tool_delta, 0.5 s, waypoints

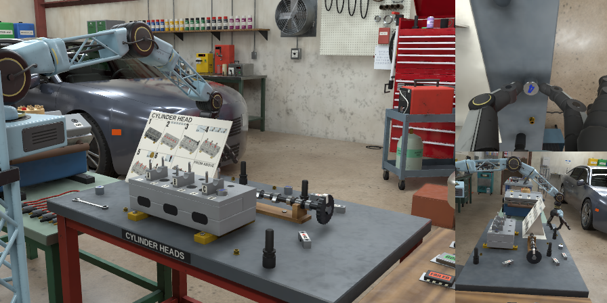R -72 492 1943, 1 100 0, 66 -1 75, 31, tips 0 -28 176, 30 125 156, 0 26 178, -30 125 156. Camera 524, 0 21 98, 100 0 0

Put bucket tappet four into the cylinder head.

R500500500500500500479t500525491i500492507m500464485r500492507
